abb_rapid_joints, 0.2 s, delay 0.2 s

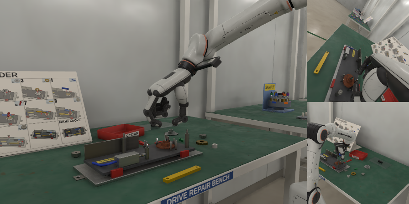R joints -36 12 105 26 56 -93, 438 425 88, -1 0 -100, 0 100 0, 17, tips 25 39 155, 25 94 156, 9 62 106, -14 57 94, -30 55 84. Torso joints 367. Camera -282 726 259, 94 -33 -12, -33 -94 0
MoveAbsJ [-36.0,11.7,104.6,26.1,56.3,-93.0], vmax, fine, tool0;
g_MoveTo 17.4;
Set_thumb [24.5,39.2,154.8];
Set_index [24.6,94.4,156.2];
Set_middle [8.5,61.5,105.5];
Set_ring [-13.7,57.3,94.0];
Set_little [-30.1,55.3,84.4];
Set_torso [367.2];

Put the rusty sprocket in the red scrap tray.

MoveAbsJ [-37.8,11.5,107.0,28.9,52.1,-91.7], vmax, fine, tool0;
Set_thumb [24.6,39.3,154.8];
Set_index [24.6,94.3,156.2];
Set_middle [8.3,61.7,105.1];
Set_ring [-13.7,57.4,93.2];
Set_little [-29.8,55.3,83.9];
